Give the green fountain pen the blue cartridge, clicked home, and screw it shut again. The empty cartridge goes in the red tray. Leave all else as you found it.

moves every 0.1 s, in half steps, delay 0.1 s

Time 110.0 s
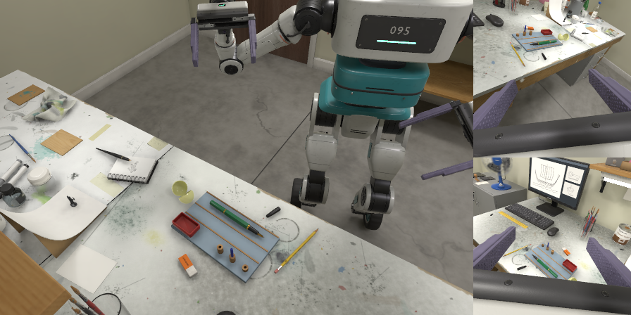C546 R491604433502532405400501498128e492653521 L604650399409541496477457587128e715662443

hold
B503500496
B511500484
B521499469
R498502499 L497502497 B531499455
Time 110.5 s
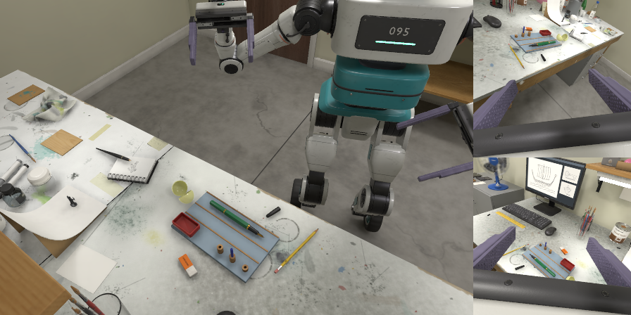C546 R488604435499532405400501501128e492653522 L600650397409540499480457588128e713662439

R497502500 B539498444
B544498436
B547497431
B547497431
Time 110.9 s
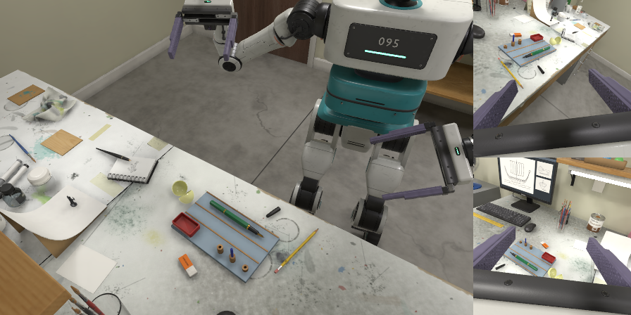C546 R472604442482532407402501519128e492653526 L575650384410541516496457590128e696662408

B545497435
B540498441
B533498451
B524499464
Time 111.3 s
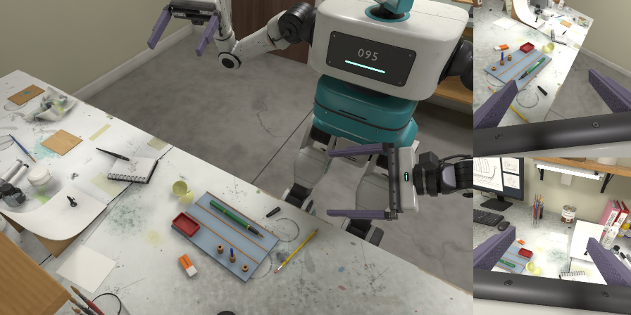C546 R456604452464532412408501538128e493653532 L546650376415541533514456589128e668662374

B514499479
R502498501 B505500492
R502498499 L504498501
hold
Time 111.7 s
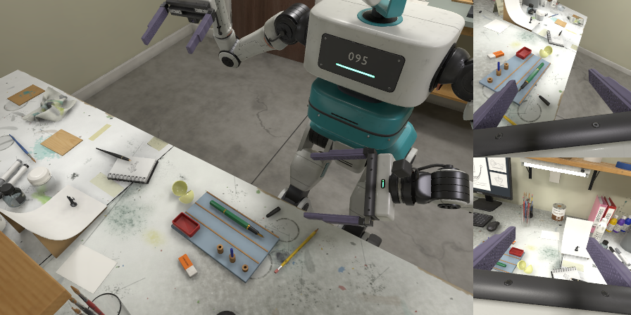C546 R452604456460532414410502543128e493653534 L538650375417541538519456588128e656662363

hold
hold
R500502500 L500502500
R500512500e500514500 L500514500e500512500
R500530500e500530500 L500530500e500530500
